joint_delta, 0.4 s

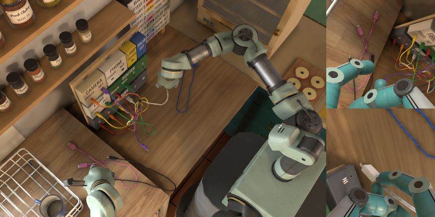R joints 101 25 -105 93 -129 101 85, 580 -150 137, 24 -19 -95, -64 70 -30, 13, tips 0 27 100, 8 0 144, -8 0 144. L joints 115 78 -92 121 -112 82 -1, 485 337 298, 58 -26 -77, 70 -32 64, 28, tips 0 -29 102, 16 -9 146, -16 -10 147. Torso joints 389. Base. Camera 148 435 1333, 27 -36 -89, -77 -64 2

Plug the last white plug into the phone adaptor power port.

R525552527578479418418498t500500500i486497492m514497492 L500500500500500500500499t500500500i500500500m500501500 B500500500
